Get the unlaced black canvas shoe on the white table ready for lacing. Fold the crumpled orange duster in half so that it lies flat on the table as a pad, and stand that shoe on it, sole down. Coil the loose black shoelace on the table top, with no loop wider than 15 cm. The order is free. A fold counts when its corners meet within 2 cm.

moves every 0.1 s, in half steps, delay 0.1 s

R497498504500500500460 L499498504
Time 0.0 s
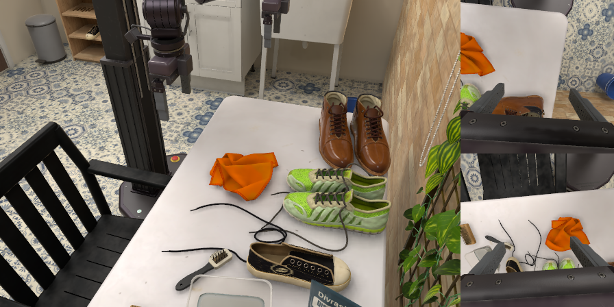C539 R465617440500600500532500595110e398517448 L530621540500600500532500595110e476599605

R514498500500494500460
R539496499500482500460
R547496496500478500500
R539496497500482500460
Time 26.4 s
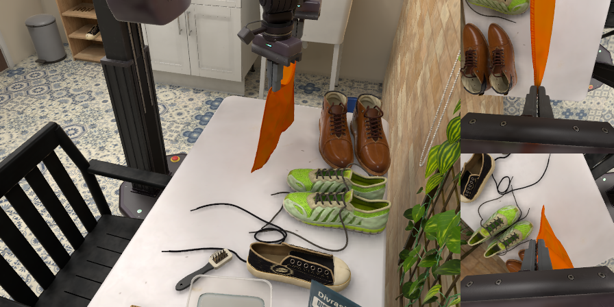C539 R522616452501600500434501575002e448529456 L544617515498600495405500533002e517530589

R455554513e476538472 L450544518509500495500
R435544521500498500500e455542466 L427532526
R416526530 L413518534502500498500
R407512535 L408510537
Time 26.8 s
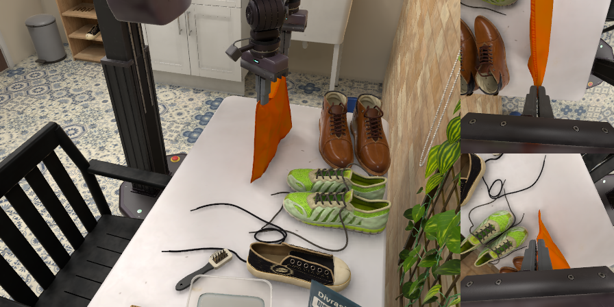C539 R514626454500600500434500575002e442536451 L534625518500600499405500533002e518531590

R407510535 L411512535
R409520533 L413524532
R420540529 L424544528
R431560525 L435562523
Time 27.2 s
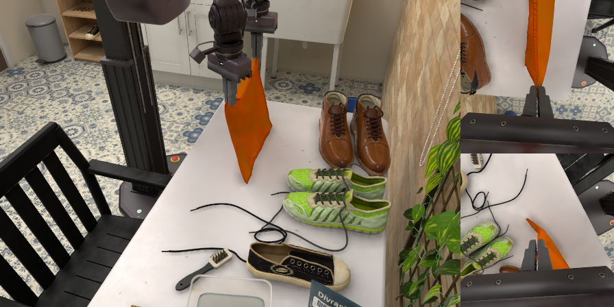C539 R492631462501600500434501575002e420548445 L512630526501600500405501533002e522532595

R441574522e463558494 L444572521
R448578521e468560497 L448576520
R448578520e468552499 L450578520
R450574518e469538501 L452574520
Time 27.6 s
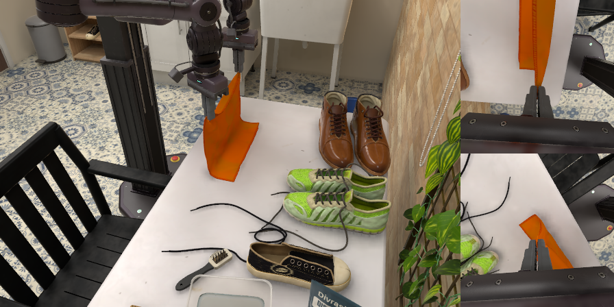C539 R479648466500600500434500575002e412560444 L500646530500600500405500533002e523542590

R457560515e477524504 L459560517
R469544513e485514504 L471542513
R485522507e496506501 L485522507
R495506503e500500500
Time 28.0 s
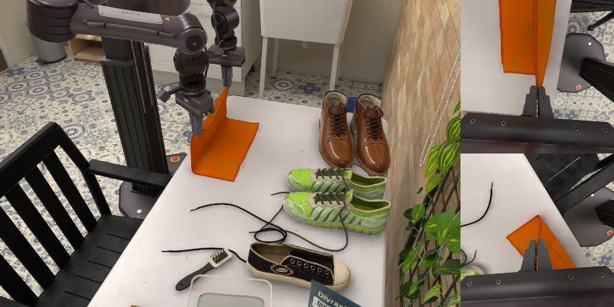C539 R471660469500600500434500575002e408564445 L493658533500600500405500533002e523547587

Re502498500
hold
hold
hold
L500498500
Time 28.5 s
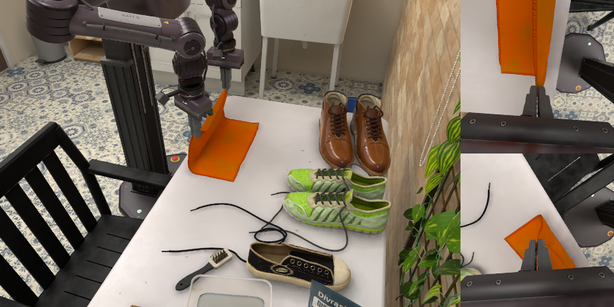C539 R471661469500600500434500575002e407564445 L493659533500600500405500533002e523548587

R498498502 L500496500
hold
hold
hold
R517512495500506500500 L519516497
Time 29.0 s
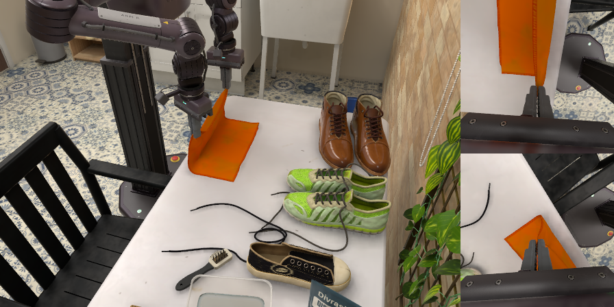C539 R471661469500600500434500575002e407564445 L493658532500600500405500533002e523548587

R539528488500510500500e556490491 L542532491e501510496
R551540484500512500500e570498492 L555544485e505528497
R555546485500514500500e570510494 L560550484e505538495
R549548486500512500500e561518498 L551554488e501536492
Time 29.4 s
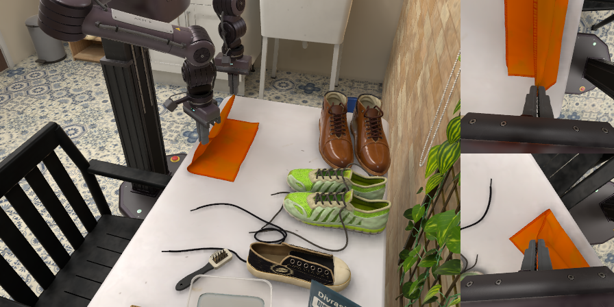C539 R480668466500600500440500580002e421564443 L502666530500600500405500532002e524554586

R540548489500510498500e555518499 L542552491498500500500e505546497
R534548490500510498500e552518503 L536554494e504560499
R530550491498508500500 L534556494e500564498
R530552491498508500500 L532556493e497564495
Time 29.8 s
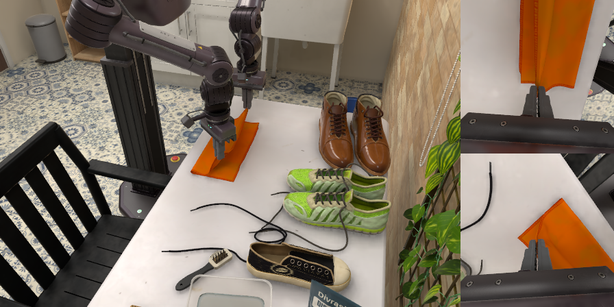C539 R489679463499600500446499584002e432568444 L512678527500600500405500532002e524565586

R530552491500508498500 L532556493e493562495
R526546492500506498500 L529550495e492560499
R519534495500506500500 L523538498e492550499
R508518499 L510520502e494528499
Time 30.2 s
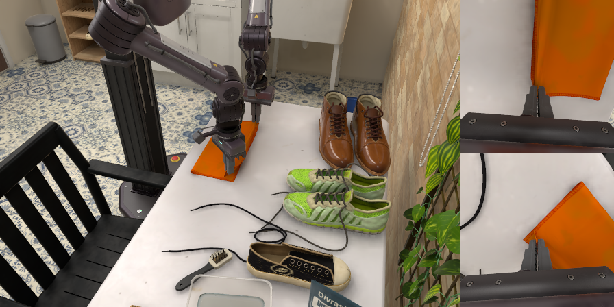C539 R494689461500600500450500587002e439571445 L518689525500600500405500533002e523575585

R502504500
L500500502
L500500502
R500498502498500500528 L500500502500500500528
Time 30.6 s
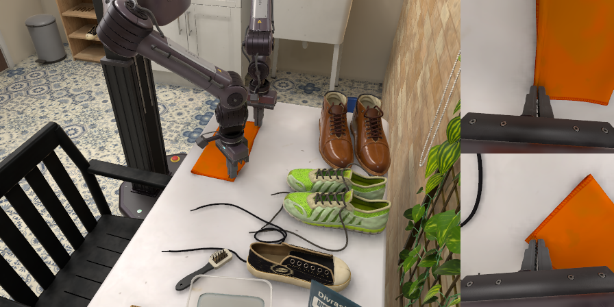C539 R496692460500600500452499588002e442573446 L520692525500600499405500532002e523578586

hold
hold
hold
hold
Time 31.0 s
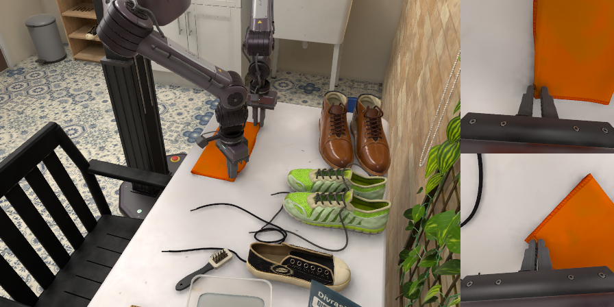C539 R496692460500600500452500588004e442573446 L520692525500600499405500533026e523578586

hold
hold
hold
R498494502 L498496502
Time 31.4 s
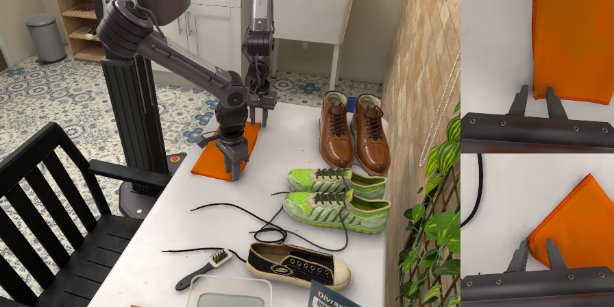C539 R496692460500600500452500588030e442573446 L520692525500600499405500533030e523578586

R498474502 L498480502
R498452502 L497464504
R500438500500498498500 L499454504502500500500
R499436496498496500500 L499450504
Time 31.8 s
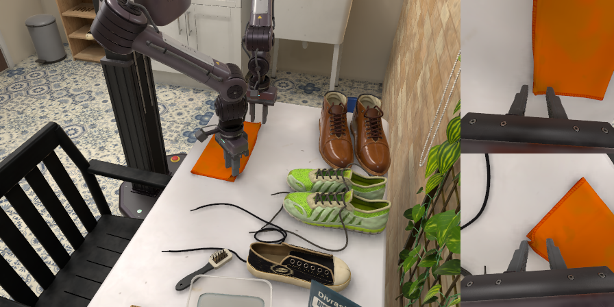C539 R496683460500600500451500587030e438569444 L519686525500600500405500533030e524574587

R501436480496490501500 L501450508
R504436462494484501500 L500450514
R506438440491476503500 L502446525
R507438422489470504500 L504440535
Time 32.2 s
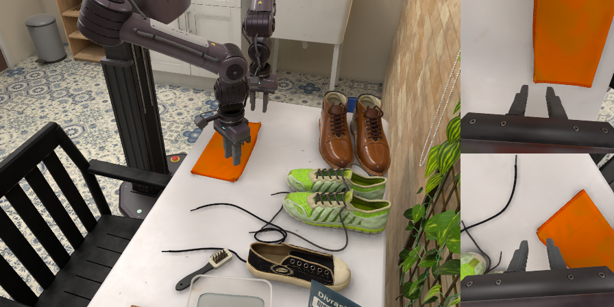C539 R496671454500600496443503582030e434566444 L520676527500600500405500533030e526569589

R509436414489468506500 L505438543
R511436415489468506500 L506436550
R511442411487466506500e516474503 L507436552
R512450407486466508515e524476504 L507434552
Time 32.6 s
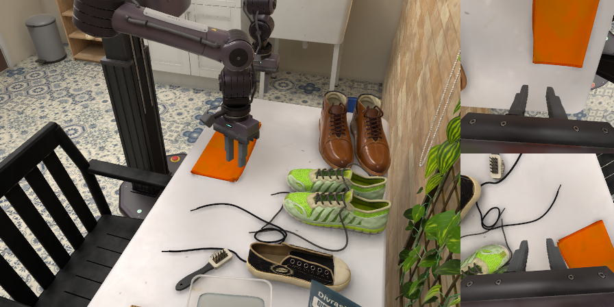C539 R499656432498599487423507563030e432560444 L521661538500600500405500532030e532557603

R513460403486466508500e532484505 L505436552
R513470401486468508500e537490506 L505436552
R518478397486468508500e547488510 L507434552
R518488397486468510500 L507436552
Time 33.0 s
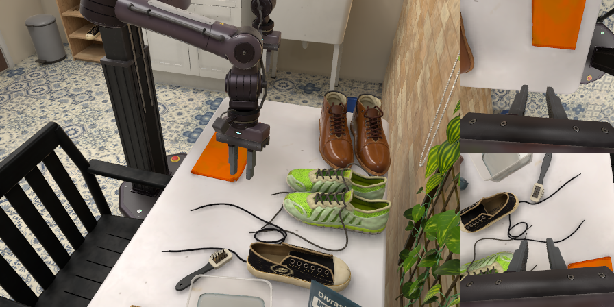C539 R502650412496598478411506544033e436557444 L523648547500600500405500533030e533550613

R517490399486470510500 L506442548e490452545
R518492406488472510500 L505448541e486448536
R513494425490478509500 L502460533e489466529
R509496449493484505500e546522516 L500472524
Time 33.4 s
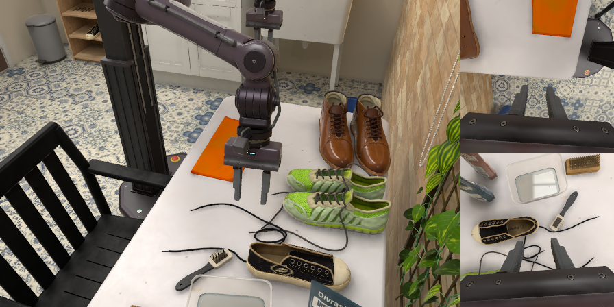C539 R506648390494595469403502524045e448557447 L525636557500600500405500532030e531540624

R504498476495492503500e523524508 L500486514
Re511516504
hold
hold
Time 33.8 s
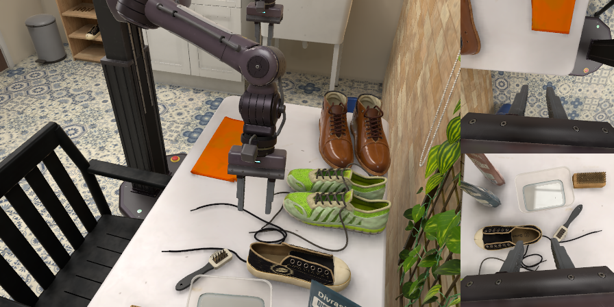C539 R507648385494594467402500518045e453560449 L525634559500600500405500533030e530538628

hold
hold
R497496504
hold
R497496506 L498498502
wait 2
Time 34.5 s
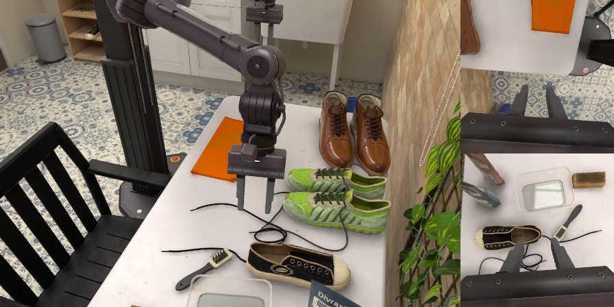C539 R507648385494594467402500519045e453560449 L525634559500600500405500532030e530538628

hold
R497502504 L499504504
R497516504e510518504 L499516504e501518496
R497532504e510536504 L500532502e501534494
R497544504e510546504 L498546502e501544492
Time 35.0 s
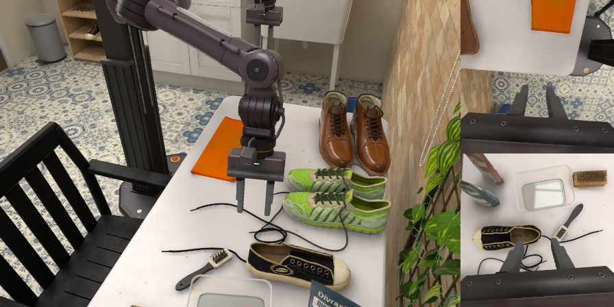C539 R507651386494594467402500519045e453561449 L525636559500600500405500532030e530539628

R498544502e510546504 L498546502e501544494
R497542504e510546504 L499542504e501544496
R497534504e508544503 L499536504e501542496
R497528504e508540503 L497530504e500538498
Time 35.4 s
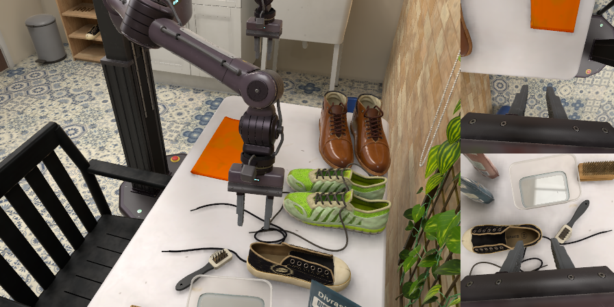C539 R507662385494594467402500519045e453573449 L525648559500600501405500532030e531551627

R497514504e506528503 L498516502e498526498
hold
hold
hold
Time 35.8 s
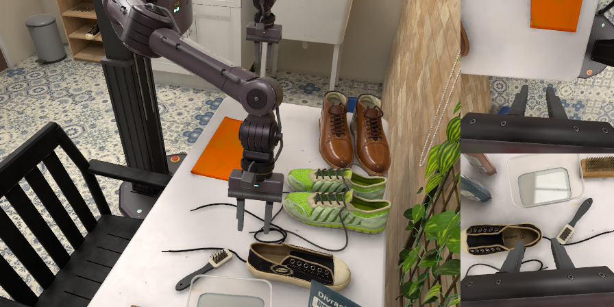C539 R507664385494594467402500518045e452576449 L525649559500600500405500532030e530554628

hold
R496520499500502500500
R495542495
R493550491498502500500 L500500502
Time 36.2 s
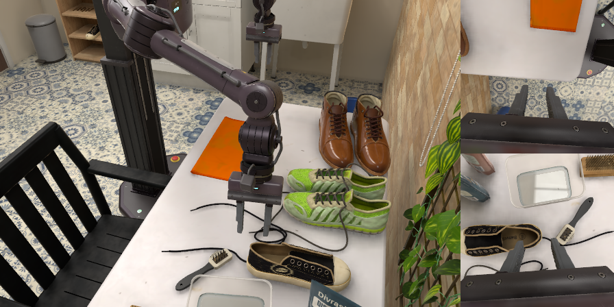C539 R506669385493594467402500519045e454579450 L525650559500600500405500532030e530554628

R493546491498502500500
R493542491
R496540489
R494536489
